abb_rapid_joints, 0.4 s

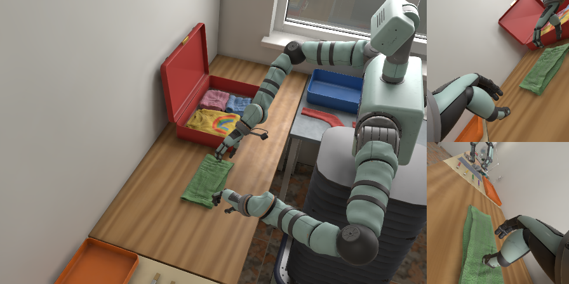R joints 82 29 -103 85 10 -20 91, 510 68 81, 18 23 -96, 52 81 29, 47, tips 12 9 104, 18 69 105, 4 69 105. L joints -3 82 -23 121 10 -21 74, 431 348 142, 36 -11 -92, -88 28 -38, 25, tips 12 -20 104, 18 -59 105, 3 -58 105. Torso joints 250. Base. Camera 222 1170 1171, 22 -71 -67, -94 -33 4
T_ROB_R: MoveAbsJ [81.8,28.7,-103.2,84.7,9.9,-20.4,91.5], vmax, fine, tool0;
T_ROB_R: g_MoveTo 47.3;
T_ROB_R: Set_thumb [12.3,9.3,104.5];
T_ROB_R: Set_index [17.6,69.2,105.0];
T_ROB_R: Set_middle [3.7,69.0,104.8];
T_ROB_L: MoveAbsJ [-2.6,82.5,-22.7,121.1,10.0,-21.3,74.4], vmax, fine, tool0;
T_ROB_L: g_MoveTo 25.4;
T_ROB_L: Set_thumb [12.5,-20.5,104.3];
T_ROB_L: Set_index [17.9,-58.7,105.3];
T_ROB_L: Set_middle [3.4,-58.2,105.2];
Set_torso [249.5];
Set_base [0.0,0.0,0.0];

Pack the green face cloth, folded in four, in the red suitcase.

T_ROB_R: MoveAbsJ [93.8,16.6,-118.2,66.0,12.3,7.6,85.8], vmax, fine, tool0;
T_ROB_R: g_MoveTo 54.7;
T_ROB_R: Set_thumb [12.8,5.0,104.5];
T_ROB_R: Set_index [17.6,73.6,105.0];
T_ROB_R: Set_middle [3.7,73.6,104.8];
T_ROB_L: MoveAbsJ [-2.7,82.5,-22.7,121.2,10.0,-21.3,74.4], vmax, fine, tool0;
T_ROB_L: Set_thumb [12.7,-20.5,104.4];
T_ROB_L: Set_index [17.9,-58.8,105.3];
T_ROB_L: Set_middle [3.4,-58.3,105.1];
